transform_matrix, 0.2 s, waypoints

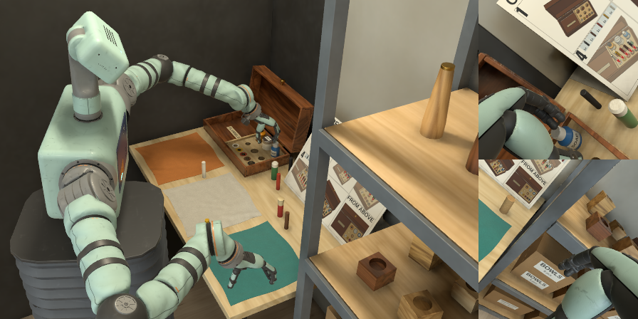R 400 -258 202, 0 0 -100, 99 17 0, 81, tips 13 -10 103, 18 89 104, 3 90 105. L 517 463 127, 0 -2 -100, -99 -16 1, 40, tips 12 -13 105, 18 -65 106, 3 -66 105. Base. Camera 313 -1149 1218, 5 81 -59, 100 -6 0
right matrix: -0.172 0.985 -0.001 0.400 0.985 0.172 0.001 -0.258 0.001 -0.001 -1.000 0.202; gripper: 0.081; thumb: 0.013 -0.010 0.103; index: 0.018 0.089 0.104; middle: 0.003 0.090 0.105
left matrix: 0.157 -0.988 -0.005 0.517 -0.987 -0.157 -0.022 0.463 0.021 0.008 -1.000 0.127; gripper: 0.040; thumb: 0.012 -0.013 0.105; index: 0.018 -0.065 0.106; middle: 0.003 -0.066 0.105
base: 0.000 0.000 0.000

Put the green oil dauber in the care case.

right matrix: -0.172 0.985 -0.001 0.400 0.985 0.172 0.002 -0.258 0.003 0.000 -1.000 0.202
left matrix: 0.149 -0.989 0.002 0.532 -0.989 -0.149 -0.011 0.426 0.011 0.000 -1.000 0.126; middle: 0.003 -0.065 0.105
base: 0.000 0.000 -0.001
